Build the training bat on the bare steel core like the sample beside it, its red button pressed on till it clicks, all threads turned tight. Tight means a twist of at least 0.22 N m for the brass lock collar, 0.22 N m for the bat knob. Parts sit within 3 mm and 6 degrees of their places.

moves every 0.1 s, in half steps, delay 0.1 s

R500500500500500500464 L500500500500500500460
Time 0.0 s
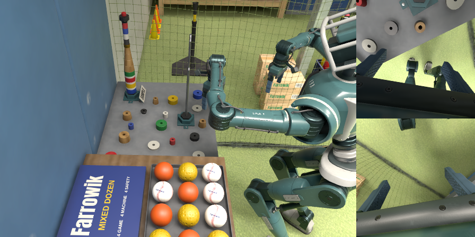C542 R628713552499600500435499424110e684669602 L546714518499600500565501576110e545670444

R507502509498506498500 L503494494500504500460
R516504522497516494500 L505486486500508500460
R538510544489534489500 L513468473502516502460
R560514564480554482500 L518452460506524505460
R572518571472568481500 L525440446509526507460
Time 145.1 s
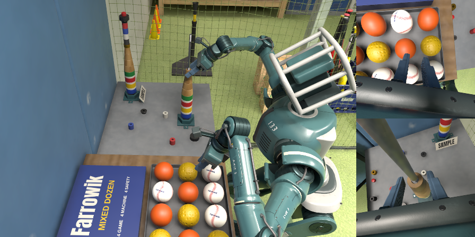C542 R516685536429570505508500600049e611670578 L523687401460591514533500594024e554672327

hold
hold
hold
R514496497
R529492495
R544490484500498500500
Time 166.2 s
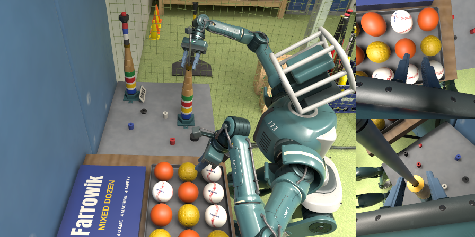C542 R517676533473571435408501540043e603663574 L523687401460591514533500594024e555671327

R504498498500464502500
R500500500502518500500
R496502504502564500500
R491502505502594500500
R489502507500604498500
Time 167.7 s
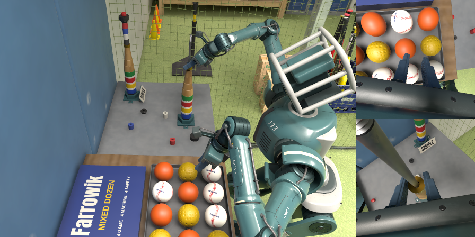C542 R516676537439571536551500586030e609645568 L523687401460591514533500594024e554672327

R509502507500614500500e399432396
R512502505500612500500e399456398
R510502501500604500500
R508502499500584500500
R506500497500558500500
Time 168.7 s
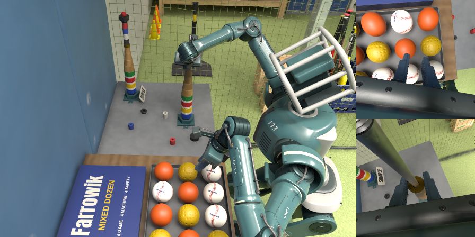C542 R519677539508571570599501489030e579630538 L523687401460591514533500594024e555671327

hold
hold
hold
R498498500500488500500
R496498500500466500500
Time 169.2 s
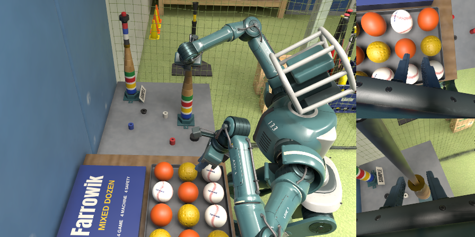C542 R519677539507571571599501489043e579630538 L523687401460591514533500594024e555671327

R494498501498438500500
R492500501498412500500
R490500497500396500500
R491500493500390500500e588562607
R491500491500390500500e588584605
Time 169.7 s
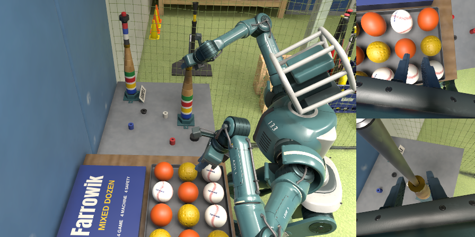C542 R517676538460571558583501556043e594632552 L523687401460591514533500594024e555671327

R493502491500390498500e588596593
R495502489500392498500e580596572
R497502490498398500500e563588552
R499500492498406500500
R501500490500408500500
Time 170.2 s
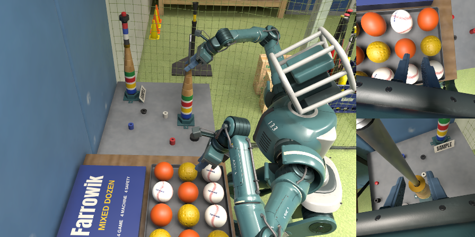C542 R515676536430571507511501599043e614655574 L523687401460591514533500594024e555672327

R501500490500410502500
R503500492500408502500
R505500492500404500500
R507500491502402500500
R509500491500396502500
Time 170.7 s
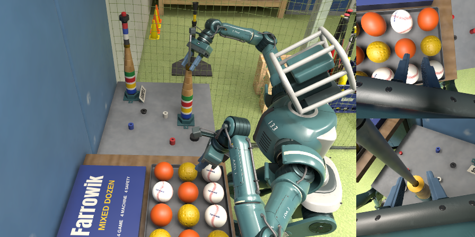C542 R516676534452571449428501570043e613664577 L523687401460591514533500594024e555671327

R511498493500396502500
R508498497500412502500
R506498499500444500482e437486470
R502502500500496500500
R496502502500546500500
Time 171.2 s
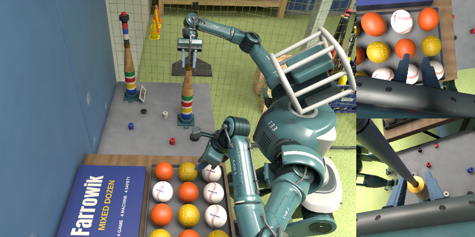C542 R518676533496571429400501506033e592661570 L523687401460591514533500594024e555672327

R494502503502582500500
R491502505502602500500
R491504507500604500500e590508521
R493504507498600500500e568496508
R493504507500596500500
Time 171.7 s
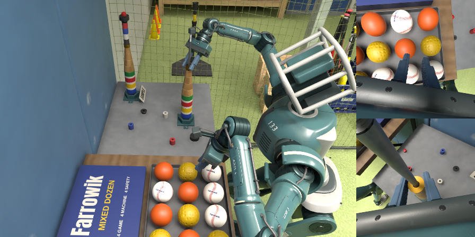C542 R516676534448571452433500574030e612664576 L523687401460591514533500594024e554672327

R495504508500592500500
R497504510500592498500
R499504510500592498500e482444480
R501504510500594500500e467420465
R503504510500602500500e447402445
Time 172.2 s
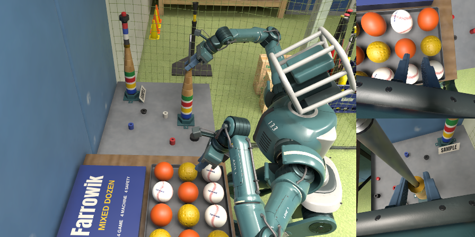C542 R515676536430571506509500600030e616657575 L523687401460591514533500594024e555671327

R505504511500610500500e425396425
R507504509500612500500e408406407
R509504507500612500500e401424398
R510504505500614500500e397446396
R510502503502610500500e403470402
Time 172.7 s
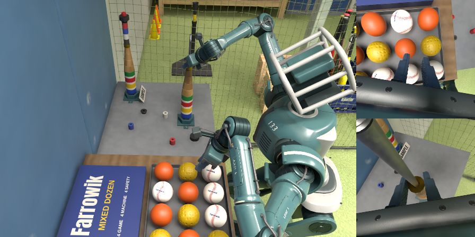C542 R517677538459571557582501558030e597633555 L523687401460591514533500594024e554672327

R510502501502592500500
R508502499502570500500
R504502498500540500500
hold
hold
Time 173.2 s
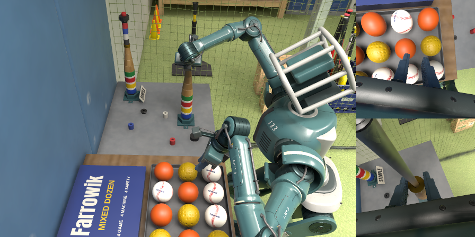C542 R519677539507571570599500490030e579630538 L523687401460591514533500594024e555671327

R500502500500500500513
hold
hold
hold
R500500500500496500500
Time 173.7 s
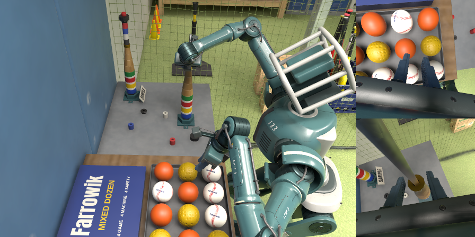C542 R519677539507571570599500489043e579631538 L523687401460591514533500594024e555671327

R496500500500476500500
R494498501500450500500
R492498501498422500500
R492500499498400500500
R491500493498390500500e589550603
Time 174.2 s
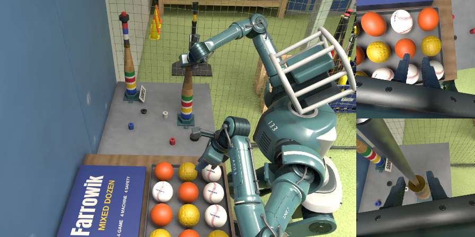C542 R517677539478571567595500531043e587630545 L523687401460591514533500594024e555671327

R491500491500388500500e588576607
R491500491500390500500e589592597
R495502491500390500500e585598580
R497502490500396500500e571592559
R497500490500402500500
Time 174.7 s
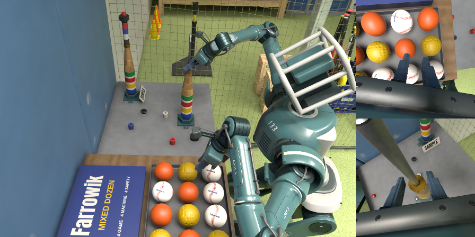C542 R516677536432571518526500597043e610649570 L523687401460591514533500594024e555672327

R499500490500408500500
R501500492500410500500
R503500492500410500500
R505500490500406500500
R507500491500404500500
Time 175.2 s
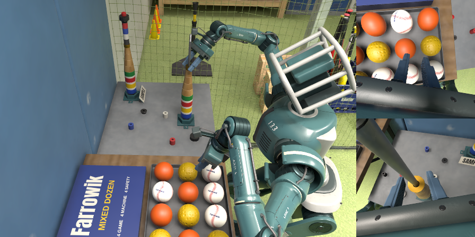C542 R516677534441571462447501585043e616664577 L523687401460591514533500594024e555672327

R509500493500396502500
R509500493500392502500
R509500495500406502500e403482467
R506498497500428500482e419482464
R504498500500476500500
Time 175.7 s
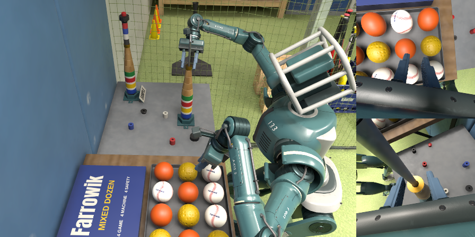C542 R518677533490571430401500514043e597662572 L523687401460591514533500594024e555672327

R498502500500526500500
R496502504502570500500
R491502505502596500500
R489502507500606500500e598512525
R491502507500604500500e579502514
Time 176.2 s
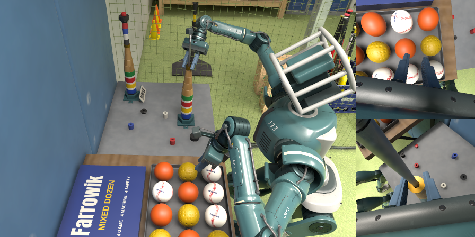C542 R517677533468571438411500546030e605663575 L523687401460591514533500594024e555672327

R493504507500598500500e554496505
R495504508500594500500e532490501
R497504510500590500500e509472493
R499504510500592500500e490454483
R501504508500592500500e471434471
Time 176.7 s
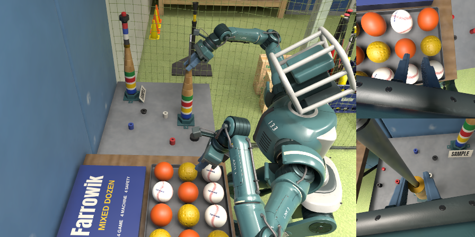C542 R515677536430571490486500599030e617661576 L523687401460591514533500594024e555671327

R501504510500600498500e452410453
R503504510500606498500e432396433
R507502511500612500500e414398413
R509502509502612500500e405414401
R509502507502614500500e400434394
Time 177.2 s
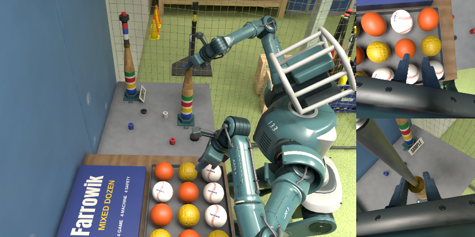C542 R516677538449571549570501571030e604639563 L523687401460591514533500594024e554671327

R510502503502614500500e399460398
R510500501502600500500e412482413
R508500499502580500500
R506500499502550500500
R502500498500522500500
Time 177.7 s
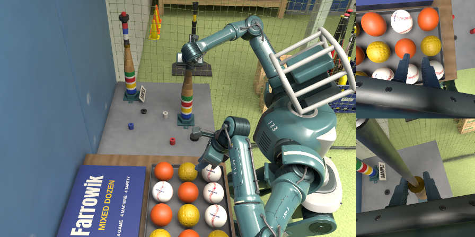C542 R518677539504571570600500494030e581630540 L523687401460591514533500594024e554672327

hold
hold
R500500498500500500513
hold
hold
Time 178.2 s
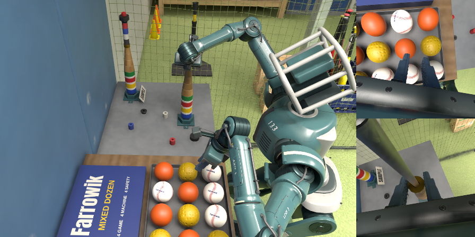C542 R519677539508571570599501489035e579631538 L523687401460591514533500594024e555672327

hold
hold
R498500502500484500500
R496500502500460500500
R494500501500432500500
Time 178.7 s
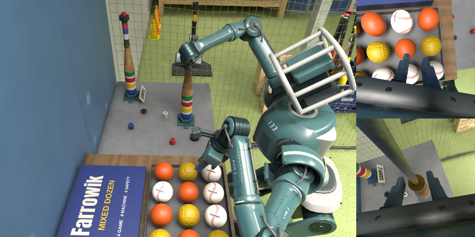C542 R518677539505571570600500492043e580630539 L523687401460591514533500594024e555672327

R490500499500408500500
R488500495498394500500
R491500493498390500500e590566609
R493502491500388500500
R493502491500388500500
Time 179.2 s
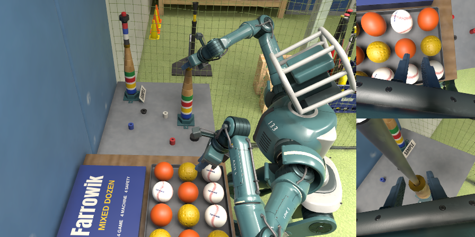C542 R516677538447571547567501574043e599637559 L523687401460591514533500594024e555672327

R495502489500394500500
R497502492500402500500
R499500492500406500500
R501500492500408500500
R503500490500410500500
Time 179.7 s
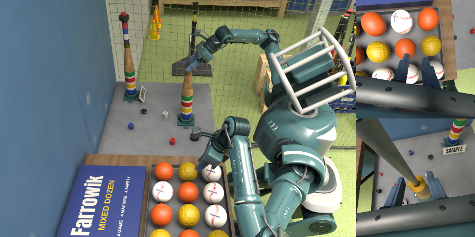C542 R515677535430571487483501599043e616661576 L523687401460591514533500594024e555671327

R505500490500408500500
R505500490502404500500
R507500493500400502500
R509500493500394502500e414482478
R511500495500398502500e403476467
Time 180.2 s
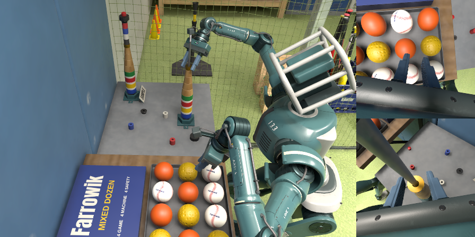C542 R517677534464571439415501552043e609665576 L523687401460591514533500594024e555671327

R509498495500416502500
R504498498500454500482
R500500500500506500500
R496502502502554500500
R494502503502588500500
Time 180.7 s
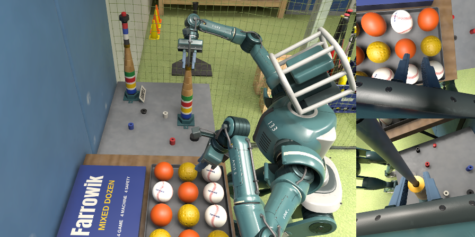C542 R518677533493571430401501511031e594661571 L523687401460591514533500594024e554672327

R489502505500602500500
R491502507500604500500e585508518
R493504507500598500500
R495504508500594500500
R495504508500590498500
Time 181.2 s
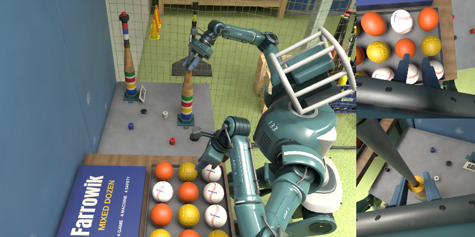C542 R516677534439571464450500586030e615664577 L523687401460591514533500594024e554672327

R497504510500592498500
R499504510500592498500e476444480
R501504510500596498500e457424466
R503504510500602498500e435410448
R505504511500610498500e416404428
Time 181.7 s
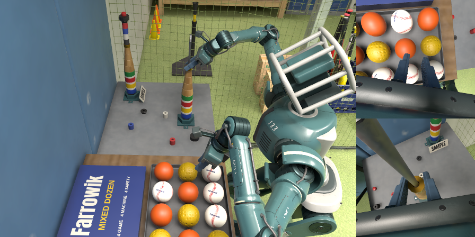C542 R515677537432570521529500596030e612654573 L523687401460591514533500594024e554672327

R507502509500614500500e402410410
R509502507500614500500e399428402
R510502505500614500500e399450400
R510502503500606500500
R508500499502590500500
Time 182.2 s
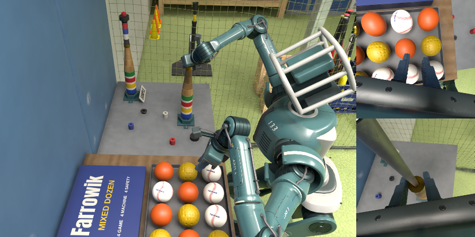C542 R517677539480571568596501527030e589634551 L523687401460591514533500594024e554671327

R506500497502564500500e451494445
R504500496500534500500
hold
hold
hold
R498500498500500500513
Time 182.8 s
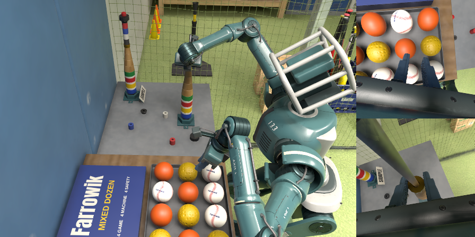C542 R519677539507571571599501489030e578632540 L523687401460591514533500594024e555671327

hold
hold
hold
R500500502498492498500
R498500502500472498500
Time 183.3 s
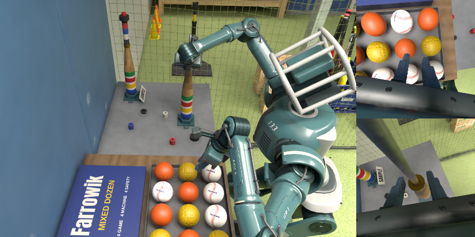C542 R518677539507570571599501489043e578632540 L523687401460591514533500594024e555671327

R496500502500444500500
R492500499498416500500
R490500497498398500500e589518583
R490500495498392500500e598538592
R491500491500390500500e597564596
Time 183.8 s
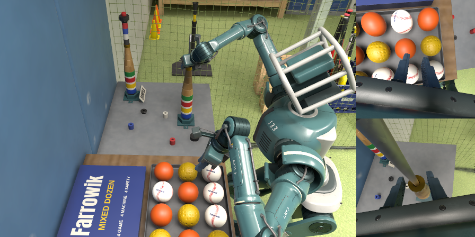C542 R517677539469571563590500544043e592634552 L523687401460591514533500594024e555672327

R493500491500390500500e594586591
R495502489500390500500e585598578
R497500490498398500500e567592557
R497500490500404500500e547578539
R499500490500408500500e528560525
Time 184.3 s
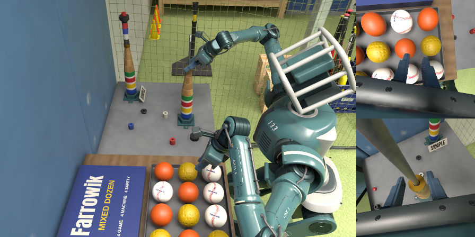C542 R516677536430571509514501599043e614654573 L523687401460591514533500594024e555672327

R501502492500410500500
R503500492500408500500
R505500492500406500500
R507500491500402502500
R509500491500396502500
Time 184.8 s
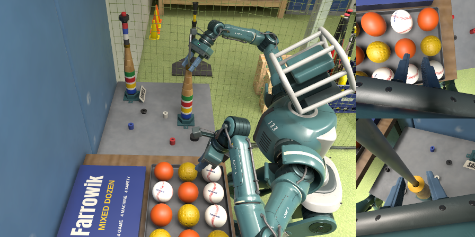C542 R516677534442571460444501583043e614664577 L523687401460591514533500594024e555672327

R511498493500394502500
R509498495500408502500
R506500499500434500482e427484467
R502500500500484500500
R496500500500536500500
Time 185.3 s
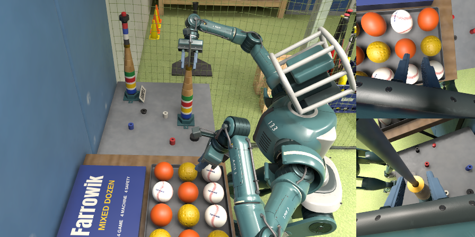C542 R518677533492571430401500512043e593661570 L523687401460591514533500594024e555671327

R494502503502578500500
R491502505502600500500
R491502507500604500500
R493502507500600500500e571508513
R493502507500596500500e548492503
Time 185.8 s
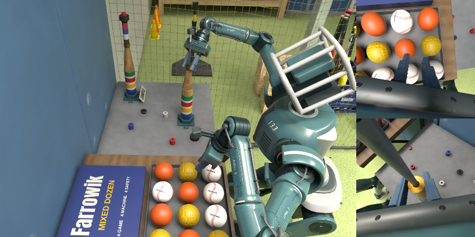C542 R516677534454571446424500565030e611664576 L523687401460591514533500594024e555671327

R495502508500592500500
R497504510500592500500
R499504510500592500500
R499504510500594498500
R501504510500600498500e442410452
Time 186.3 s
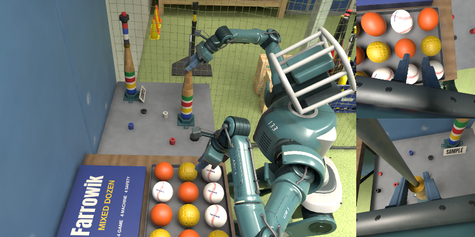C542 R515677536429570498497500600030e616659575 L523687401460591514533500594024e555672327

R505502511500606498500e426398433
R507502511500612498500e410404415
R507502509500614500500e399420402
R510502505500614500500e399440398
R512500503502612500500
